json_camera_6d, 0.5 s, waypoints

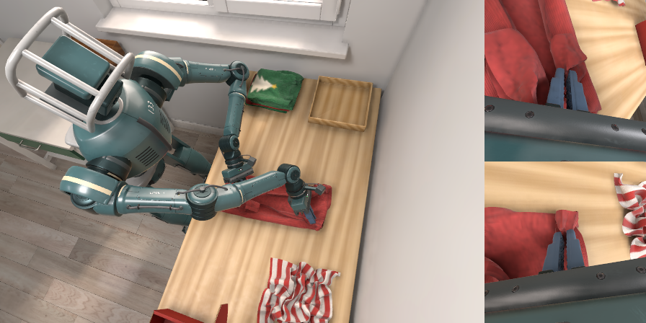R 250 205 998, 47 79 38, -29 55 -78, 6. L 10 131 1068, 28 94 19, -77 34 -55, 6. Base. Camera 1045, -14 -42 -89
{"right": {"position": [0.250, 0.205, 0.998], "rotation": [0.834, -0.258, -0.488, -0.288, 0.550, -0.784], "gripper": 0.006}, "left": {"position": [0.010, 0.131, 1.068], "rotation": [0.579, -0.008, -0.815, -0.766, 0.337, -0.547], "gripper": 0.006}, "base": [0.000, 0.000, 0.000]}

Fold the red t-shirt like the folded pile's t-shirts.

{"right": {"position": [0.252, 0.196, 0.996], "rotation": [0.834, -0.252, -0.491, -0.287, 0.562, -0.776], "gripper": 0.020}, "left": {"position": [0.012, 0.120, 1.066], "rotation": [0.579, -0.003, -0.815, -0.766, 0.341, -0.545], "gripper": 0.020}, "base": [0.000, 0.000, 0.000]}
